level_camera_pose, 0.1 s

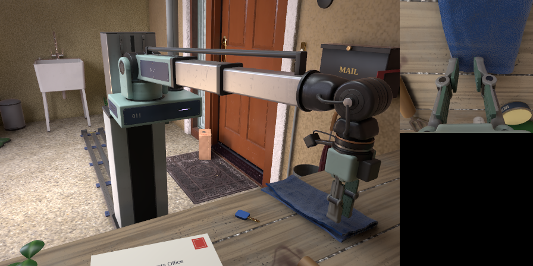R 280 344 492, 0 100 0, 87 0 50, 22. Base. Camera 1291, 0 34 94, 100 0 0
R570586373500600500587500550022 B500500500

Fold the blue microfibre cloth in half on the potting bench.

R563584386500600500587500550022
